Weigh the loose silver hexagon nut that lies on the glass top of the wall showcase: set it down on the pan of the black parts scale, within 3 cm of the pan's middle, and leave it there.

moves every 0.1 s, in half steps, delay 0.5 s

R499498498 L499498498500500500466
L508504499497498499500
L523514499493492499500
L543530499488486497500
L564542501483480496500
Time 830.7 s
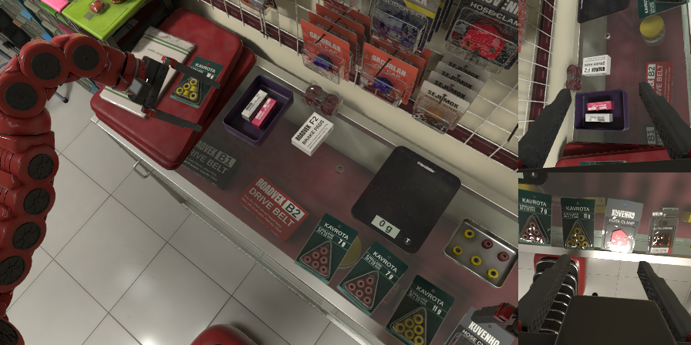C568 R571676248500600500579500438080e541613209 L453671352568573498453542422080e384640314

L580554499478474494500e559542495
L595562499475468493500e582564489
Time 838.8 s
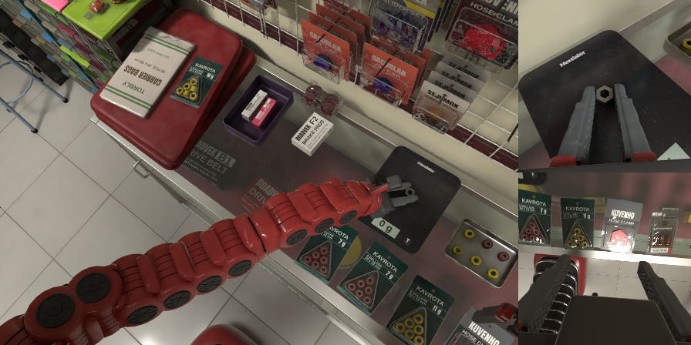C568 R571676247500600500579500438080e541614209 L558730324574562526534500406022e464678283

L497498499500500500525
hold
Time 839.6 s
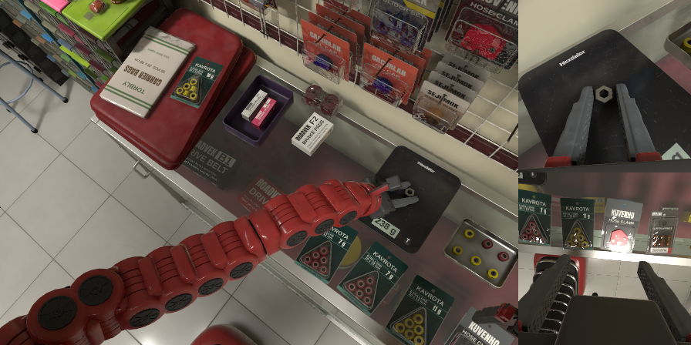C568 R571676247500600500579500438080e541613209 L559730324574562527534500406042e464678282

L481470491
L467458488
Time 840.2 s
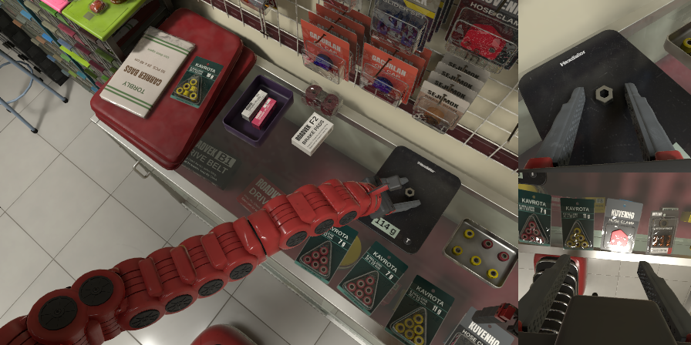C568 R571676248500600500579500438080e541614209 L558729323573563526534500406047e463680280

L432460477
L443468483
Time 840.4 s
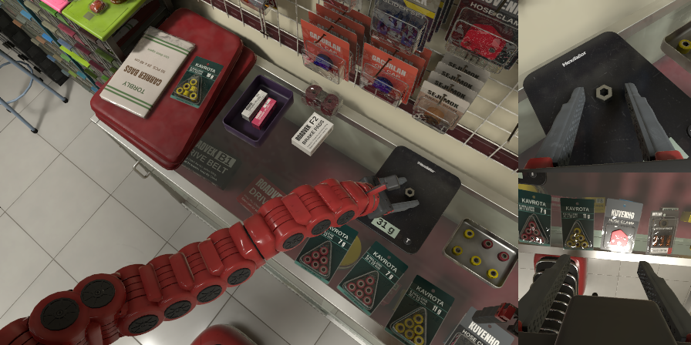C568 R571676248500600500579500438080e541613209 L555725322574562526534500406047e461683277

L457480486
hold
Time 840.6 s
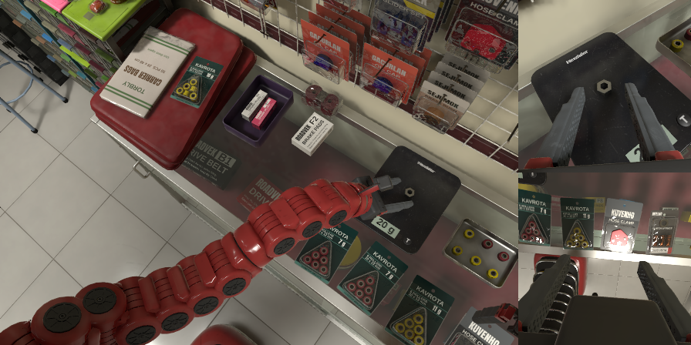C568 R571676247499600500579500438080e541613209 L550721320574562526534500406047e459686271

hold
hold
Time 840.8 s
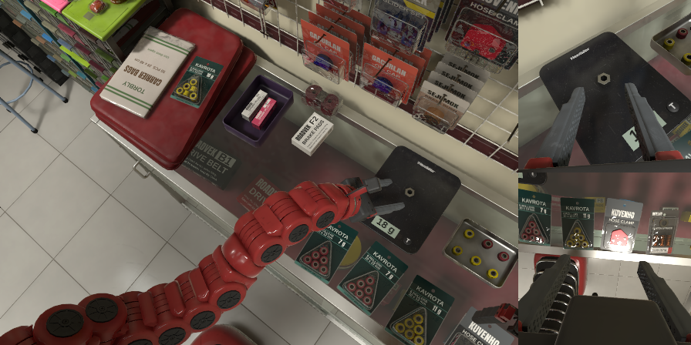C568 R571676247499600500579500438080e541613209 L544717318574562527534500406047e456687266

hold
hold
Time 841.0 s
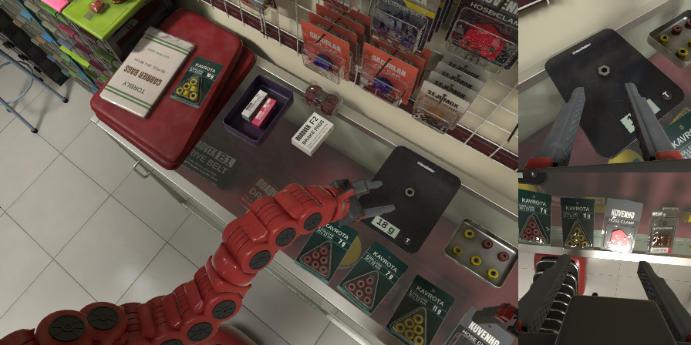C568 R571676247500600500579500438080e541613209 L539715317574562527534500406047e455688264

hold
hold
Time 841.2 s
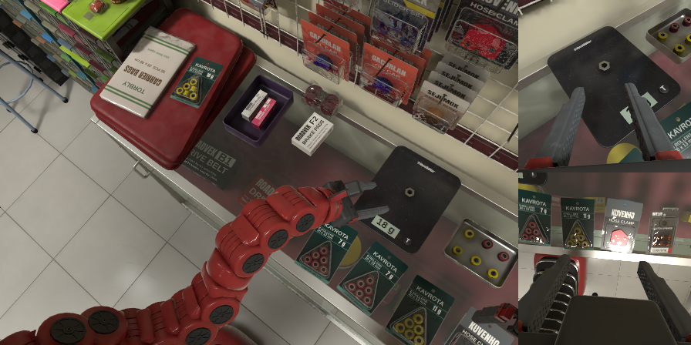C568 R571676248500600500579500438080e541613209 L537714316574562527534500406047e455688263

hold
hold
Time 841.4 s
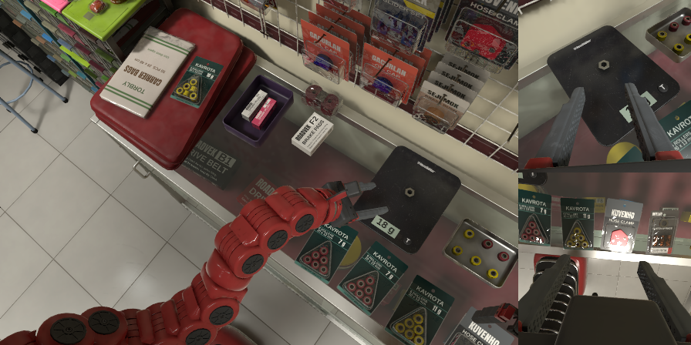C568 R571676248500600500579500438080e541613209 L537714316574562526534500406047e455688263

hold
hold
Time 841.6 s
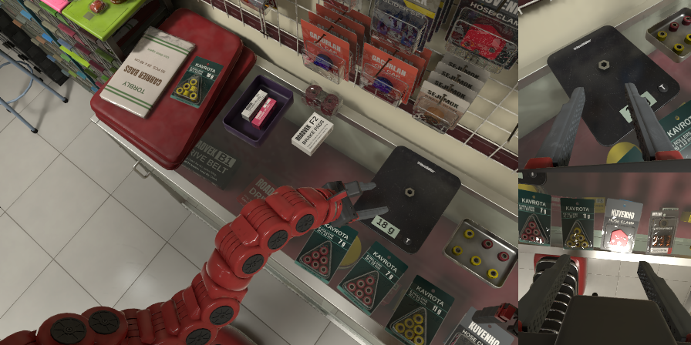C568 R571676248500600500579500438080e541613209 L537714316574562526534500406047e455688263

hold
hold
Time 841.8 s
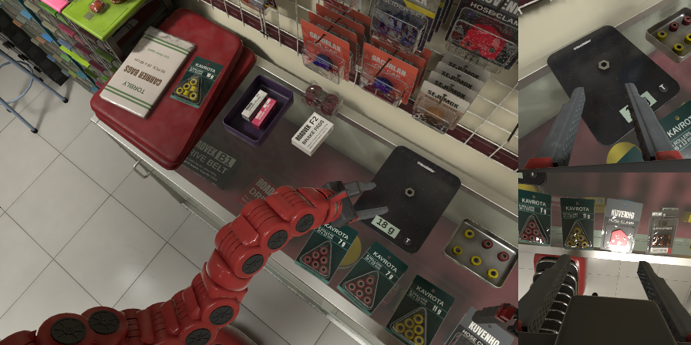C568 R571676247500600500579500438080e541613209 L537714316574562527534500406047e455688263

hold
hold
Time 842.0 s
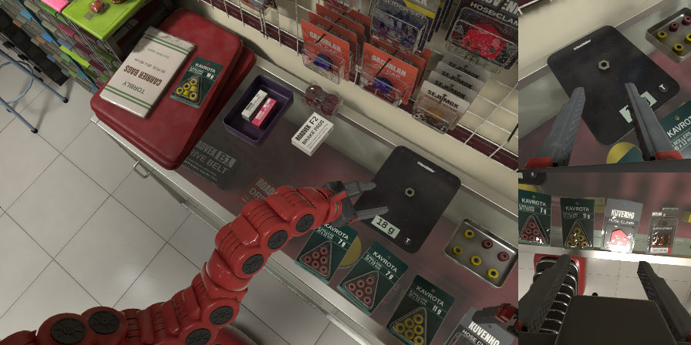C568 R571676247500600500579500438080e541613209 L537714316574562527534500406047e455688263

done
